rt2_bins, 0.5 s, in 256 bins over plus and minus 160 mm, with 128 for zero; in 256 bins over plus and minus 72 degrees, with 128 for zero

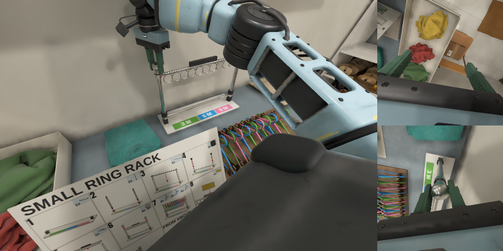R 666 -267 298, 0 0 -100, 97 25 0, 32. L 314 443 461, 0 0 -100, 0 100 0, 110. Base. Head -37 47. Camera 189 -48 538, 54 -41 -73, -61 -80 0

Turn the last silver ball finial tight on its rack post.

0 128 128 128 128 129 26 146 128 128 128 128 128 128 0 128 128 128 128 128
